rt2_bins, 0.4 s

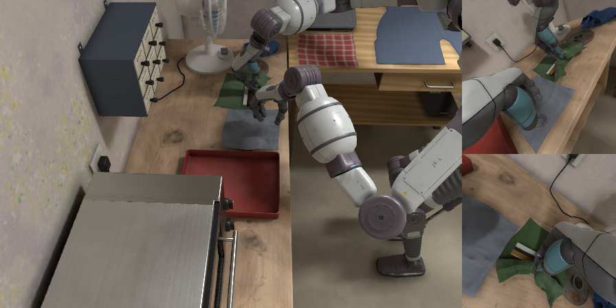R 733 -178 871, -28 2 -96, 96 -8 -28, 0, tips 18 47 154, 26 62 154, 6 61 155. L 660 19 886, -1 0 -100, -86 50 1, 38, tips 21 -29 154, 30 -87 155, 6 -86 154. Base. Camera 677 1075 1855, 8 -67 -74, -100 -7 -4

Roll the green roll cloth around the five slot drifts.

0 128 128 128 128 128 128 255 128 128 128 128 128 128 128 128 128 130 114 127 116 122 133 138 128 136 128 128 120 128 128 120 128 128 128 128
